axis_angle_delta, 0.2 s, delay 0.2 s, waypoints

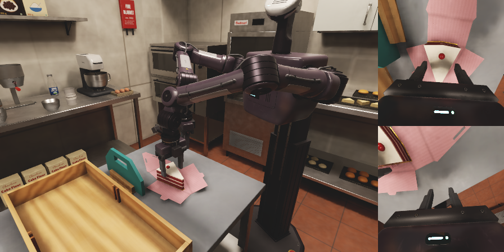R 440 -124 77, 0 0 -100, -14 -99 0, 38. L 557 4 57, 0 0 -100, -97 -23 0, 70. Base. Camera 800 640 540, -41 -82 -41, -89 45 -1

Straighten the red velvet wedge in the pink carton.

right position: 0.0 0.0 0.0; rotation: 0.18 -0.20 0.96 0.7
left position: 0.1 -0.1 -3.4; rotation: -0.59 -0.14 -0.80 0.2; gripper: 6.7
base: 0.0 0.0 0.0
